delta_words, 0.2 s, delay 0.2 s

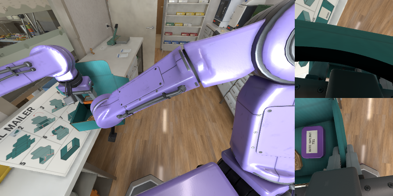R -122 395 281, -8 82 56, 99 0 14, 13. L -266 336 311, -4 98 20, 99 1 15, 49. Base. Camera 597, 0 73 69, 100 0 0

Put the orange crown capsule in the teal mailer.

R left 1 up 1 near 1 tipaway 0 close 13 L left 4 down 64 away 2 tipaway 0 close 4
